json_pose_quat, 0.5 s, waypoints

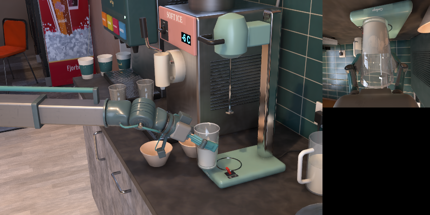R 954 -409 133, 85 -15 -50, 17 98 0, 72. Camera 450 -1377 692, 32 87 -38, 93 -36 -5
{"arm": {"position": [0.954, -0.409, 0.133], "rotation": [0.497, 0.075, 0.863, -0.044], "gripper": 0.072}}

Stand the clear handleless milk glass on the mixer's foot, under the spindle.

{"arm": {"position": [1.031, -0.404, 0.123], "rotation": [0.499, 0.075, 0.862, -0.045], "gripper": 0.063}}
